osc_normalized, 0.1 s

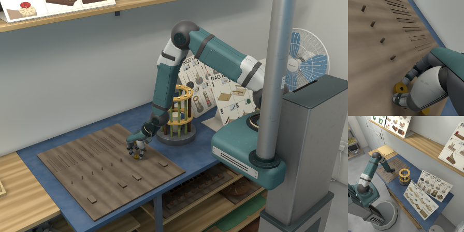R 538 222 875, 0 0 -100, 92 40 0, 10, tips 15 29 124, 15 64 125, 7 43 66. Base. Camera -541 906 1764, 67 -56 -48, -65 -76 -2

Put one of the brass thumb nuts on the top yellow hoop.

[-0.001, 0.000, 0.034, 0.000, 0.000, 0.000, 1.00, 0.000, 0.000, 0.000, 0.000, 0.000, 0.000, 0.000, 0.000, -0.015, 0.000, 0.000, 0.000]
